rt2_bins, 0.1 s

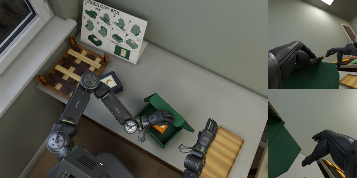R 622 -194 196, 71 27 -64, 65 7 75, 80, tips 12 -7 104, 18 86 105, 4 86 106, -11 86 102, -23 82 89. L 514 -63 238, 63 -66 -40, -52 2 -85, 0, tips 12 -32 105, 17 -40 105, 4 -44 105, -10 -46 103, -23 -45 93. Base. Camera 190 -124 1316, 27 27 -93, 71 -70 0

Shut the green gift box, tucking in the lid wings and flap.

0 128 128 128 128 128 128 1 128 128 128 128 128 128 128 128 128 128 128 128 128 128 128 128 128 128 128 128 128 255 128 128 127 127 129 127 128 128 128 128 128 128 128 127 128 128 128 128
